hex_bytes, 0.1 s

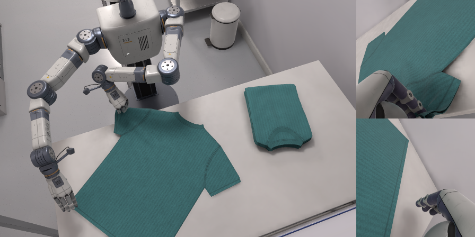R -523 1214 265, -15 97 -21, 64 -6 -77, 96, tips 15 -12 123, 21 106 124, 4 106 125, -13 107 122, -28 104 102. L -346 1249 702, 0 100 0, -63 0 78, 0, tips 16 -35 124, 22 -49 125, 3 -46 125, -12 -47 122, -27 -49 109. Base. Camera 1333, -3 89 46, 100 4 0

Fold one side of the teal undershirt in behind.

81C7D082481D84D7C8000800800800800800800800800800800800800800800800800800800800800800FFF800800800800800800800800800800800800800800800800800800
